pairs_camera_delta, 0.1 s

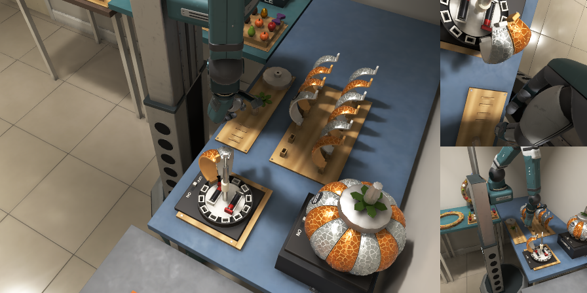R 45 -91 1020, 51 -2 86, -70 57 43, 7, tips 15 31 124, 15 62 125, 6 44 74. Base. Camera 978, 0 -61 -79

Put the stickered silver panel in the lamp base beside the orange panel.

position x=+19 y=-8 z=+8 rotation rx=+1.8 ry=-9.8 rz=-22.7 grip=+1 thumb thumb_x=+0 thumb_y=-1 thumb_z=+0 index index_x=+0 index_y=+0 index_z=+0 middle middle_x=+0 middle_y=+0 middle_z=+0
